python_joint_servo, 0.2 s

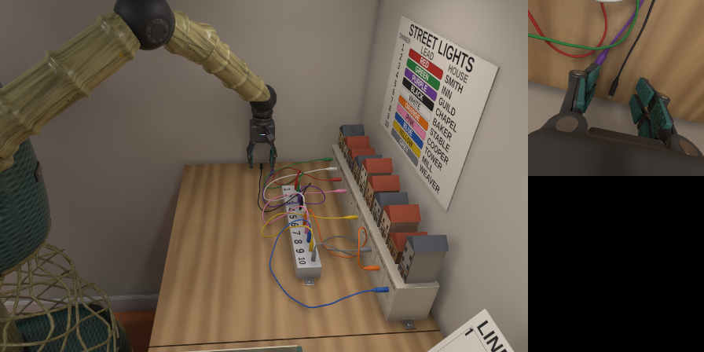R joints 123 -12 24 76 -16 -48 -42, 836 120 39, 0 3 -100, -97 24 0, 60. Torso joints 558. Base. Camera 483 -939 718, 27 79 -55, 95 -32 1
arm.servo_j([2.153, -0.209, 0.417, 1.318, -0.284, -0.844, -0.735])
arm.gripper.move(0.060)
torso.move(0.558)
base.move(0.000, 0.000, 0.000)

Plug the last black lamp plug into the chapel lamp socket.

arm.servo_j([2.154, -0.209, 0.412, 1.322, -0.280, -0.839, -0.722])
arm.gripper.move(0.020)
